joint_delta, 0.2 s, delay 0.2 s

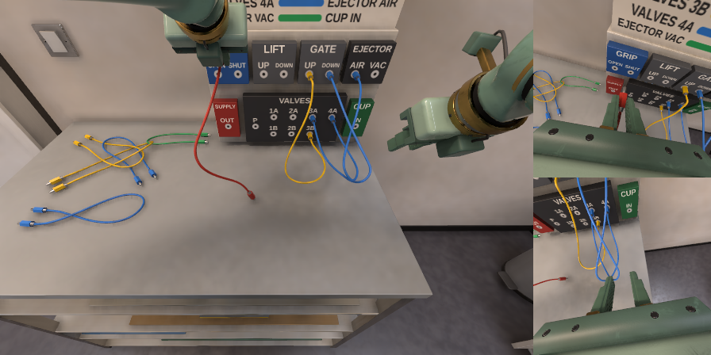R joints 89 59 -55 132 110 -120 100, 494 -241 1050, 57 5 -82, 9 -100 1, 28. L joints 134 23 -105 97 95 -87 107, 635 88 1142, 77 5 -64, 5 -100 -1, 13. Torso joints 251. Base. Head 0 46. Camera 184 0 1286, 69 0 -72, 0 -100 0

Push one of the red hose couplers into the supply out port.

R499500501500500501499500 L503418542361490514424488 B500500500 E500500
